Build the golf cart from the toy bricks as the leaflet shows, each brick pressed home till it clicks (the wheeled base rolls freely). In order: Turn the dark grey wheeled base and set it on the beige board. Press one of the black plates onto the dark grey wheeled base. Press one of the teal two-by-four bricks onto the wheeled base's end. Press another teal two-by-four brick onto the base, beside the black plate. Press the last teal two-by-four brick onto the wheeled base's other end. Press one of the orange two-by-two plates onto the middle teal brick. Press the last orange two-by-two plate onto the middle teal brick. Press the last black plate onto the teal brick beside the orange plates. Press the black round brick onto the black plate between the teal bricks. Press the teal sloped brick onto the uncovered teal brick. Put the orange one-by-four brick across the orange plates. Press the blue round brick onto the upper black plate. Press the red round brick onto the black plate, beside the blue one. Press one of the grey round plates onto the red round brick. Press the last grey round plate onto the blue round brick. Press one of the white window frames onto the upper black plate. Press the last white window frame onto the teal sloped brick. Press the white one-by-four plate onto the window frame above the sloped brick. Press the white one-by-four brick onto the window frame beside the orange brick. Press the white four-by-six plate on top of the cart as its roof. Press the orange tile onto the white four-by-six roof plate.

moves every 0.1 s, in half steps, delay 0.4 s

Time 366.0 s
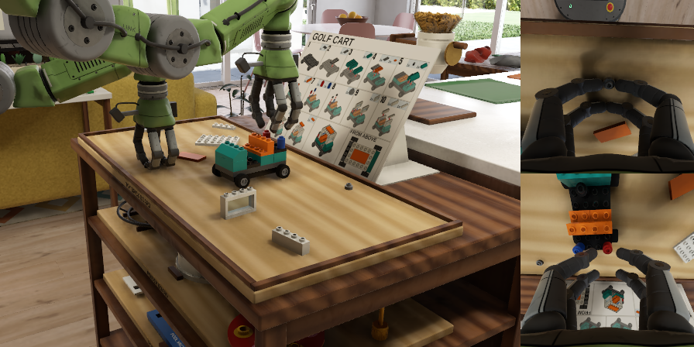C520 R504574530500600500442500581026t519479647i518521646m482521646r482479646e457529471 L443599530500600500446500584015t518517631i518487630m482493631r482506631e371553506

L500474497i500510495
L500474497
L500476497
L499484499
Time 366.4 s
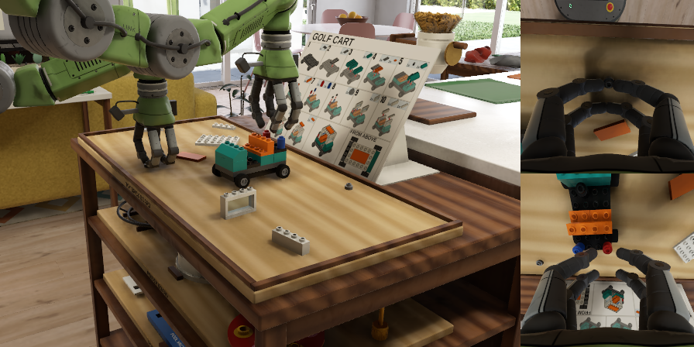C520 R504574530500600500442500581026t519479647i518521646m482521646r482479646e457529471 L443597530500600500446500584010t518514630i518488630m482494629r482505629e371552506

hold
hold
L499498499
R494498497
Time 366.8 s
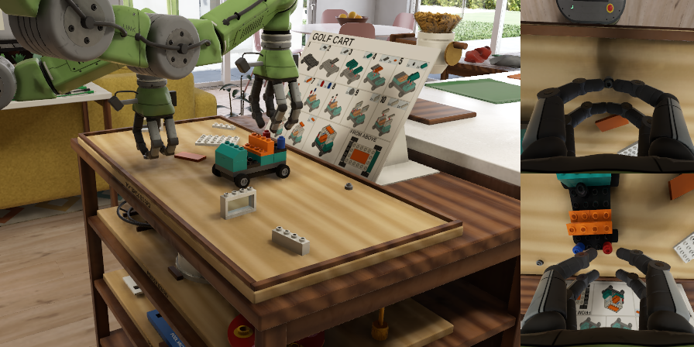C520 R504574530500600500442500581026t519479647i518521646m482521646r482479646e457529471 L443592530500600500446500584010t518514631i518488630m482494629r482505629e372550506

R479496497499500501500
R462496495
R452496494499498501500
R453496492
R470498494499500501500
